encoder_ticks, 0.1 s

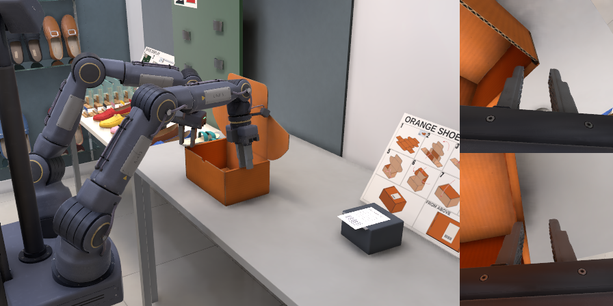R joints -26 46 -17 55 -19 88 16, 580 -143 131, 1 -20 -98, -1 -98 20, 29. L joints -39 40 -31 71 -11 81 -126, 526 131 129, 1 19 -98, -62 77 14, 29. Torso joints 347. Base. Camera -227 -1323 738, 50 78 -37, 84 -54 -1
1747,2572,1860,2676,1832,3045,2234,29,1602,2499,1700,2854,1918,2970,617,29,347,0,0,2048

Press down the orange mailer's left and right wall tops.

1750,2582,1859,2682,1831,3039,2235,30,1608,2509,1701,2859,1921,2966,615,30,344,0,0,2048
